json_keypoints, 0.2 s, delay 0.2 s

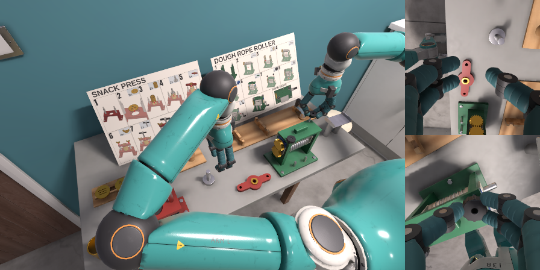R 413 -104 188, 0 1 -100, -39 -92 -1, 16, tips 0 -17 146, 12 16 147, -12 17 147. L 365 283 221, -1 0 -100, 100 0 -1, 28, tips 0 23 145, 12 -22 147, -12 -22 147. Base. Camera 54 446 726, 61 -24 -75, -41 -91 -5
{"right": {"points": [412.2, -105.1, 307.7, 419.7, -87.6, 187.9, 405.7, -120.8, 187.6], "thumb": [0.0, -16.8, 145.6], "index": [11.5, 16.0, 146.6], "middle": [-11.5, 16.6, 147.0]}, "left": {"points": [366.7, 283.3, 341.3, 389.0, 283.5, 220.9, 341.2, 283.4, 221.6], "thumb": [0.0, 23.1, 145.4], "index": [11.5, -21.6, 146.8], "middle": [-11.5, -21.9, 146.9]}, "base": [0.0, 0.0, 0.000]}

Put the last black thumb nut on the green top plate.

{"right": {"points": [412.9, -104.9, 288.9, 417.7, -94.1, 169.0, 409.3, -113.8, 168.8], "thumb": [0.0, -4.5, 140.8], "index": [11.5, 7.1, 143.6], "middle": [-11.5, 5.9, 143.5]}, "left": {"points": [366.9, 283.2, 341.0, 389.3, 283.4, 220.7, 341.1, 283.4, 221.4], "thumb": [0.0, 23.7, 145.4], "middle": [-11.5, -22.5, 146.8]}, "base": [-0.2, -0.2, 0.000]}
